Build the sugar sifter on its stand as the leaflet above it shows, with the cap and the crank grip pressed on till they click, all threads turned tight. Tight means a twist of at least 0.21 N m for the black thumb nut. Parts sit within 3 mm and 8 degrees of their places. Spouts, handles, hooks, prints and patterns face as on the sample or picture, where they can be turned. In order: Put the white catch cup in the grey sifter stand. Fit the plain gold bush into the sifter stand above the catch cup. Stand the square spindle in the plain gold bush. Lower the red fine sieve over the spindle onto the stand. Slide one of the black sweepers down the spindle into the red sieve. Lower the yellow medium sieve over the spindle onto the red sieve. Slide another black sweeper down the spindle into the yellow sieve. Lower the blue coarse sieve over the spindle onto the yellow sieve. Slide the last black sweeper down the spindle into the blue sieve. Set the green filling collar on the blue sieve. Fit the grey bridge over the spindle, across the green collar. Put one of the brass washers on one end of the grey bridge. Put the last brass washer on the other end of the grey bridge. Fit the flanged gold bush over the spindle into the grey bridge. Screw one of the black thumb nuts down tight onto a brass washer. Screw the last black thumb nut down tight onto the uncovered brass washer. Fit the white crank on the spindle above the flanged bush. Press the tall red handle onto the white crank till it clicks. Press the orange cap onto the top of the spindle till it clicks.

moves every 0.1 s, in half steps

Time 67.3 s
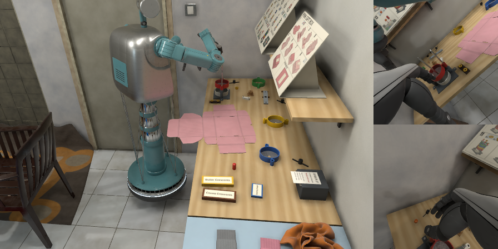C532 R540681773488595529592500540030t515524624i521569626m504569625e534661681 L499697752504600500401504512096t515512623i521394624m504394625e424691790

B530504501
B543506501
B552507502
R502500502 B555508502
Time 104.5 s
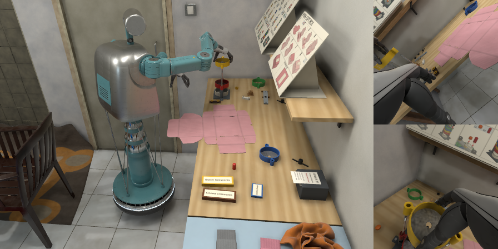C532 R553682749506594533599498488096t515487623i521601625m505600626e517651664 L476714721504600500401504512096t515512623i521394624m504394625e402710757

hold
R500500500498498500500
R498502500494498502500
R498506500494498502500
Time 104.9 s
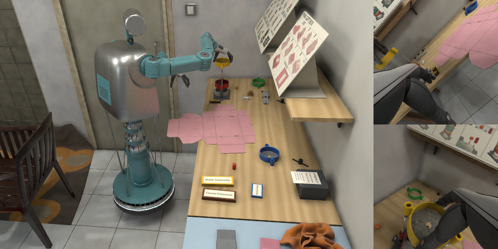C532 R553683749505595531599498489096t516488623i521601625m505600625e517651664 L476714721504600500401504512096t515512623i521394624m504394625e402710757

R498508502
R500510502
R500510500
R500510500
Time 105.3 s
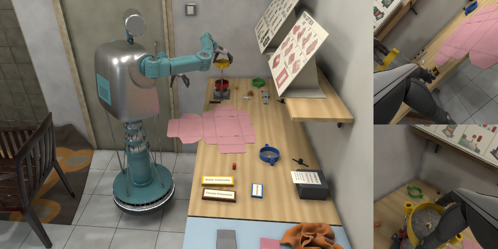C532 R553684749505595530599498490096t516488623i521601625m505600625e516652665 L476714721504600500401504512096t515512623i521394624m504394625e402710757

R500510500
R500510500
R500510500
R500508500
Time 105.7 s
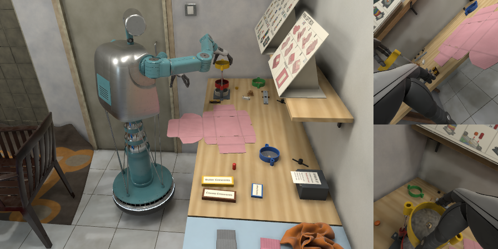C532 R553687749505595530599498490096t516488623i521601625m505600625e516653665 L476714721504600500401504512096t515512623i521394624m504394625e402710757

R500508500t499516504e500496498
hold
hold
hold
